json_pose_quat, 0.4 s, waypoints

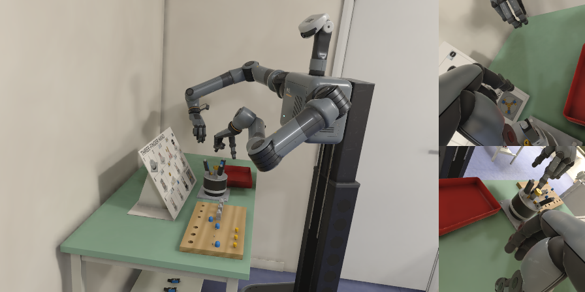R 428 -478 170, -1 0 -100, -18 98 0, 36, tips 17 20 123, 26 73 125, 6 73 124, -13 40 66. L 354 -184 190, 1 0 -100, -63 78 -1, 70, tips 17 13 122, 29 -104 124, 6 -44 76, -13 -40 66. Base. Camera 692 1313 679, -20 -94 -29, -98 18 8
{"right": {"position": [0.428, -0.478, 0.170], "rotation": [0.004, 0.092, -0.996, -0.001], "gripper": 0.036, "thumb": [0.017, 0.020, 0.123], "index": [0.026, 0.073, 0.125], "middle": [0.006, 0.073, 0.124], "ring": [-0.013, 0.040, 0.066]}, "left": {"position": [0.354, -0.184, 0.190], "rotation": [0.005, -0.334, 0.943, -0.002], "gripper": 0.070, "thumb": [0.017, 0.013, 0.122], "index": [0.029, -0.104, 0.124], "middle": [0.006, -0.044, 0.076], "ring": [-0.013, -0.040, 0.066]}, "base": [0.000, 0.000, 0.000]}

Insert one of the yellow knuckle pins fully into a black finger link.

{"right": {"index": [0.026, 0.072, 0.125], "middle": [0.006, 0.072, 0.124]}, "left": {"position": [0.354, -0.183, 0.210], "gripper": 0.050, "thumb": [0.017, -0.002, 0.124], "index": [0.027, -0.090, 0.125], "middle": [0.006, -0.044, 0.075], "ring": [-0.013, -0.041, 0.066]}}
